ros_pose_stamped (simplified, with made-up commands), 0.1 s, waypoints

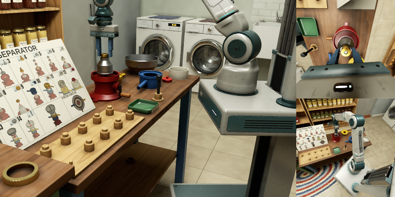R 553 -213 192, -1 0 -100, 93 -37 -1, 40. Base. Camera 452 1053 451, -7 -94 -34, -100 6 3
pose: {position: {x: 0.5532, y: -0.2129, z: 0.1921}, orientation: {x: -0.828, y: -0.561, z: 0.004, w: 0.003}}
gripper: {position: 0.0401}
base: {forward: 0.0000, left: 0.0000, turn_left: 0.000}

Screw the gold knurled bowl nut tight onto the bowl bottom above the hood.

pose: {position: {x: 0.5538, y: -0.2122, z: 0.1918}, orientation: {x: -0.584, y: -0.812, z: 0.004, w: 0.003}}
base: {forward: -0.0001, left: 0.0000, turn_left: 0.000}
